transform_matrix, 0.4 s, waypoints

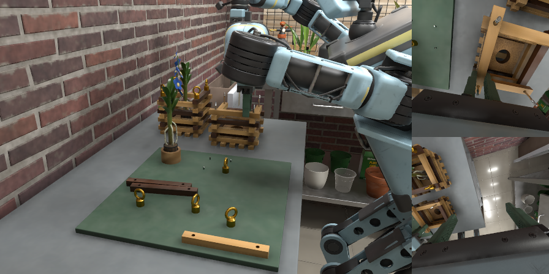R 533 -284 287, 0 0 -100, 0 -100 0, 110. L 429 56 117, 0 0 -100, 2 -100 0, 17. Base. Camera 253 1066 433, 27 -89 -36, -96 -29 0
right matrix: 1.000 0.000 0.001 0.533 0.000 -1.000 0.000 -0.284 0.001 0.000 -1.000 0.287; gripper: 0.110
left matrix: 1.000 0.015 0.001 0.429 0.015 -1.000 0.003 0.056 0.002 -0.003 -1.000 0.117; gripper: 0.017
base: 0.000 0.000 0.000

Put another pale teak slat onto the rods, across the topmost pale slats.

right matrix: 1.000 0.000 0.001 0.534 0.000 -1.000 0.000 -0.284 0.001 0.000 -1.000 0.287
left matrix: 1.000 0.007 0.001 0.429 0.007 -1.000 0.003 0.056 0.001 -0.003 -1.000 0.115; gripper: 0.029
